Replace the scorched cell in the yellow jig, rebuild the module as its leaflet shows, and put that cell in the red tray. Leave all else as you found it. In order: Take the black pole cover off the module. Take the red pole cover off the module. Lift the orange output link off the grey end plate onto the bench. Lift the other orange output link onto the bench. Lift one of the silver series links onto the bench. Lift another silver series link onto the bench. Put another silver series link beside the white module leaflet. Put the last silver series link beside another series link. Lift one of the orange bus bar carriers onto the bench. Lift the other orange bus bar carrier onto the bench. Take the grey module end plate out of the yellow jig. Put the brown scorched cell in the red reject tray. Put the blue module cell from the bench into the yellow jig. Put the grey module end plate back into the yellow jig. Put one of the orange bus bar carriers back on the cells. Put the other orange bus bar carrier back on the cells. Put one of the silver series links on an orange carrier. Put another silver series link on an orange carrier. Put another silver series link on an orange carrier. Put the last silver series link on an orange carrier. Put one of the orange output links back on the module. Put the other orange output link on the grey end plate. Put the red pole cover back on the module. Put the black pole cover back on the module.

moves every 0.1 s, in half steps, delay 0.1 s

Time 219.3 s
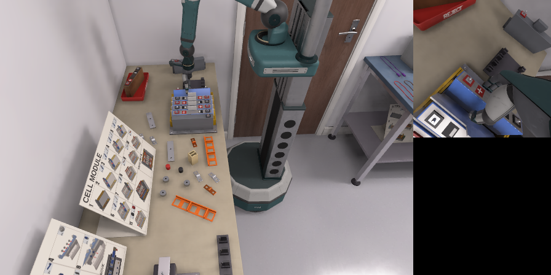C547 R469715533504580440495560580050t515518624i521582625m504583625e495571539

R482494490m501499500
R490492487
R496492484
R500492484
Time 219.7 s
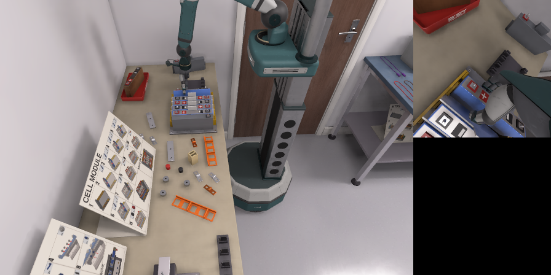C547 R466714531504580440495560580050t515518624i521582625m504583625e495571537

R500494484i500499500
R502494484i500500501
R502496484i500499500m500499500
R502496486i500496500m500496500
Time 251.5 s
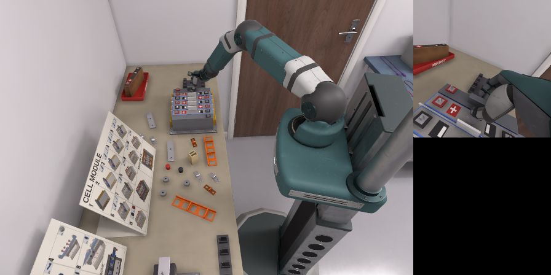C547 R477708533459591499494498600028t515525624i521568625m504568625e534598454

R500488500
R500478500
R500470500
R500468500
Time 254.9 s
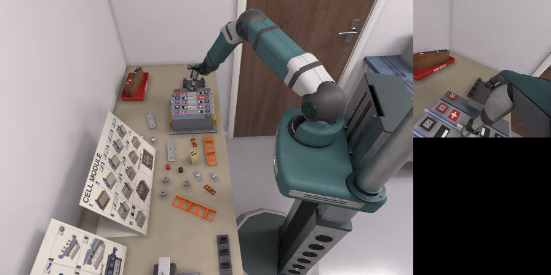C547 R477699531459591499494498600065t515492624i516598625m506543574e535589452

R505498414500492498500t500508502i500492501m500500498
R505500400500492498500t500502500i500499500m500500499
R504500394498490500500t500505501i500497501m500500499
R504500392498490500500t500498499i500504499m500500501
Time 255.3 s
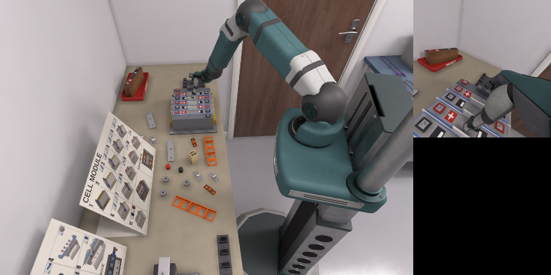C547 R479698513460592497489498599056t516498625i516594626m506544573e533579447

R502500393498490498500
R502502394498488498500
R502502393500488498500
R502502391500486500500
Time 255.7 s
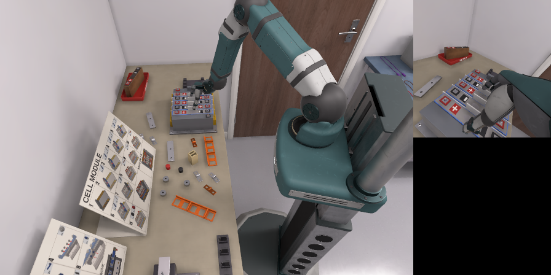C547 R480699490461592494481499598059t515496625i516597625m506543574e531571441

R502500393500486500500
R504502392498486498500
R502504393498484498500
R502510393498484500500
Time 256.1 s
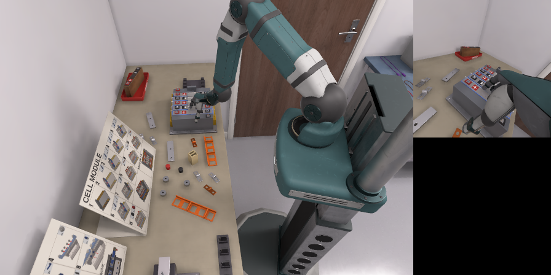C547 R482699468462592490471499596059t515496624i516597625m506543574e527566434

R502512393498482500500
R502516393500482500500
R502518393500480500500
R502520393498478498500
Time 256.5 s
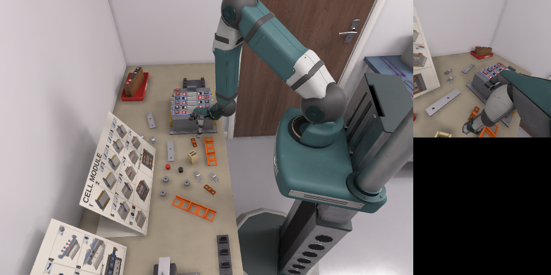C547 R484701445464592485459498591059t515496624i516597625m506543574e521566428

R504520392498478498500
R504520394500476500500
R502520394500476500500
R502524394498474500500
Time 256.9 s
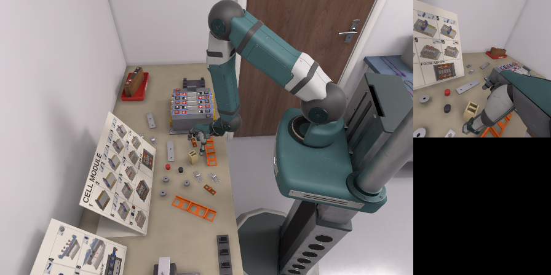C547 R485706421468592478442499581059t515496624i516597625m506543574e510572417

R504528392498472500500
R502532394500472500500
R503536398500472500500
R503540398498470500500
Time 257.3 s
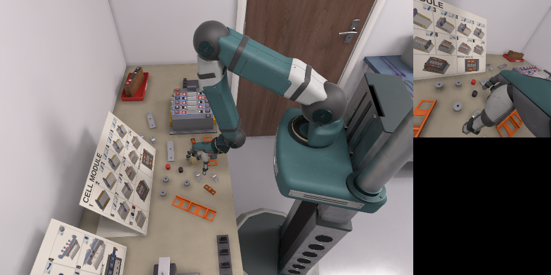C547 R487712402473592473428499570059t515496624i516597625m506543574e502579407

R503540398498470498500
R504540402500470498500
R504538406500470500500
R503530423500476500500
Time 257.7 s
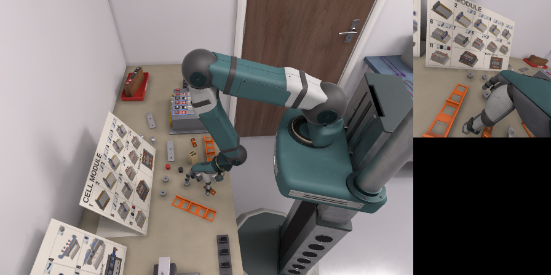C547 R488721381480593468415500552059t515496624i516597625m506543574e495589391

R503522441498482500500
R502518459498488500500
R502514471500492500500
R501510482500494500500
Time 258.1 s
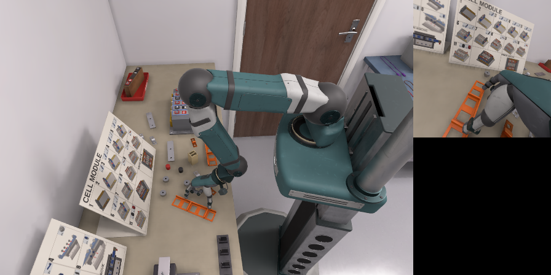C547 R489726370484593465409500542059t515496624i516597625m506543574e493595379

R501508490
hold
R500502500
hold
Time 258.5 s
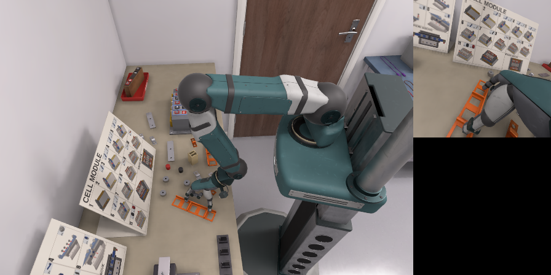C547 R489727368485592465408500540059t515496624i516597625m506543574e493597376

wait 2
R502510500
R502520500
R502524500
R500520502
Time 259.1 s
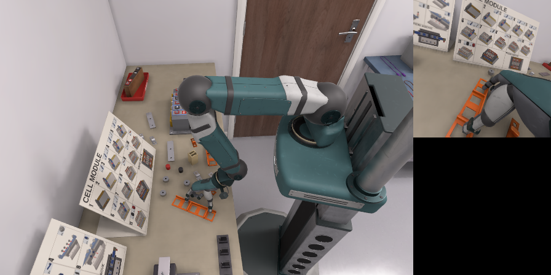C547 R489729368485592465408500540059t515496624i516597625m506543574e493599376

R500514502
R500508500
R500504500
hold
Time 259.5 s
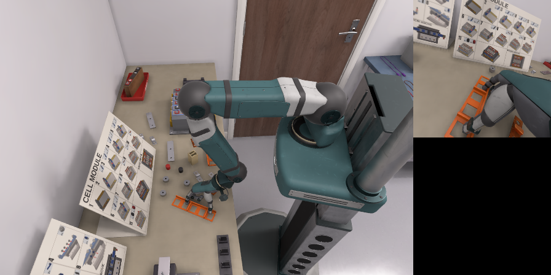C547 R489732368485592465408500540059t515496624i516597625m506543574e492603376

hold
R500500500t500505500i500494500
hold
Rt500504500i500495499
Ri499496497
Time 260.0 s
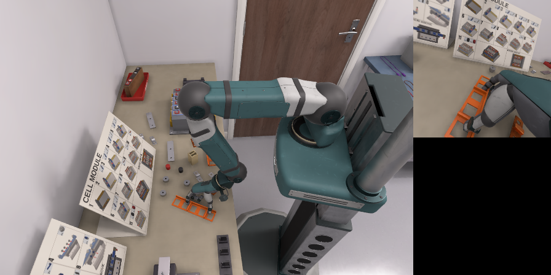C547 R489733368485592465408500540053t516500625i516592625m506543574e492603376

Rt500505501i500495501m500500499
Rt500511501i500490502m500500497
Rt500515501i501487502
Ri501486501m500500497
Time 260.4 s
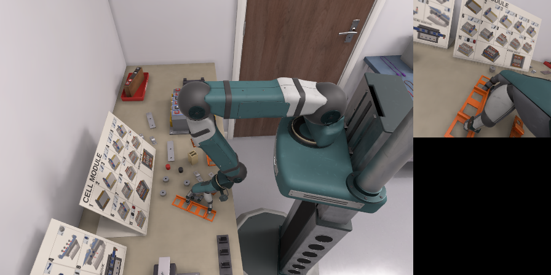C547 R489733368485592465408500540052t516501625i515591625m506544573e492603376

Rm500500497
Rm500500497
Rm500500497
hold
Rm500500497
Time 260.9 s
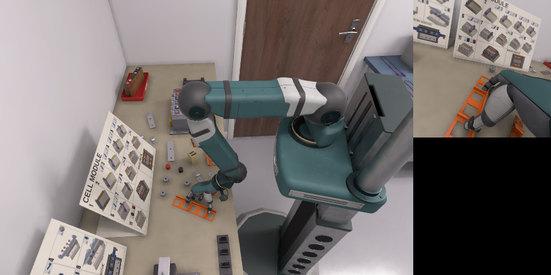C547 R489733368485592465408500540051t515501625i515590626m506544568e492603376

R500494500
R500488500m500500497
R500476500
R500466500
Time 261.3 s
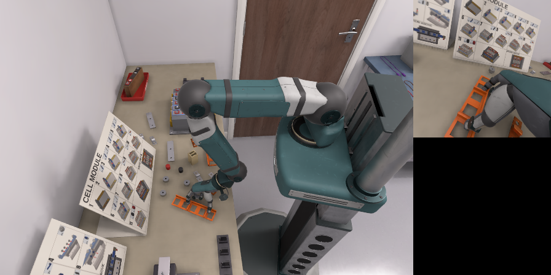C547 R489731368485592465408500540051t515501625i515590626m506544564e492602376

R500464500m500501499
R500470500
R500478500
R500486500
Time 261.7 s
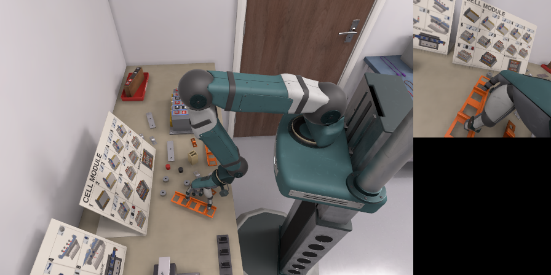C547 R489724368485592465408500540051t515501625i515590626m506545563e493595376

hold
R500498500
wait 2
R503490518500506500500
R504480540500512500500
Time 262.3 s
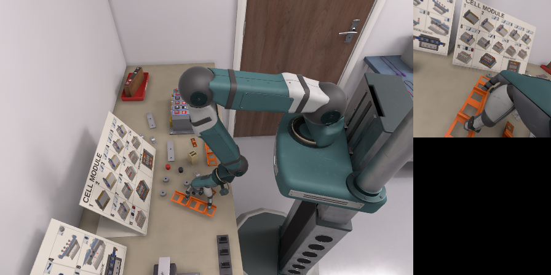C547 R489723369485593465408500540051t515501625i515590626m506545563e494592378

R506470566500522500500
R509462588500528500500
R510456598500532500500
R511456601500534500500
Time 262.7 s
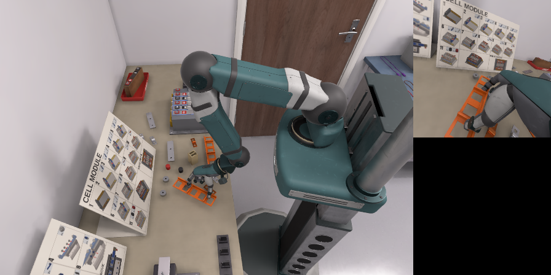C547 R490717381480592468415500553051t515501625i515590626m506545563e495587388

R512458605502534500500
R512462607502532500500
R512466607502534500500
R512472609500534500500
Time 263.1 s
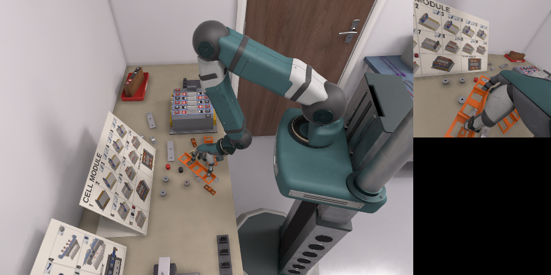C547 R492708402473593474430500572051t515501625i515590626m506545563e503576407

R511474612502532500500
R511476612502530500500
R513476613502528500500
R513478611502528500500
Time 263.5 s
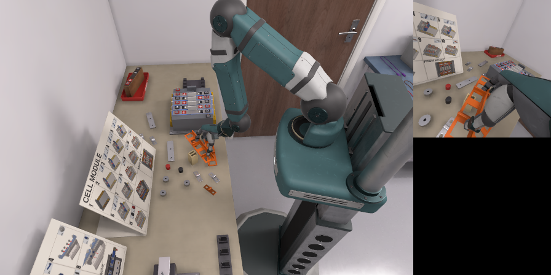C547 R493702425467592481449500586051t515501625i515590626m506545563e515568421

R513482611502526500500
R513486613500524498500
R513492615500522498500
R515496613502522500500
